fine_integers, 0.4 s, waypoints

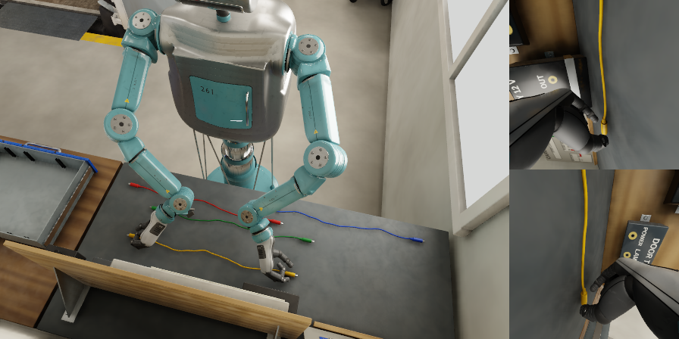R 535 -193 871, 0 -80 -60, 100 1 -1, 17, tips 15 25 124, 15 69 125, 6 44 74. L 532 315 872, 3 80 -60, -100 5 2, 17, tips 15 -25 124, 15 -69 125, 7 -44 74. Base. Camera 840 281 1947, -51 -12 -85, -24 97 0
53530,-19271,87119,16543,16731,-8458,1674,1471,2456,12425,1541,6899,12488,646,4362,7440,53237,31505,87167,-16117,17122,8290,1668,1498,-2464,12446,1515,-6878,12537,654,-4385,7430,0,0,0

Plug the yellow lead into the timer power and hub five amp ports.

53498,-19237,85928,16532,16742,-8415,1676,1517,2563,12425,1522,6924,12491,653,4370,7438,53255,31673,85813,-15945,17239,8205,1690,1471,-2427,12448,1452,-6918,12556,650,-4381,7437,-24,-8,-1
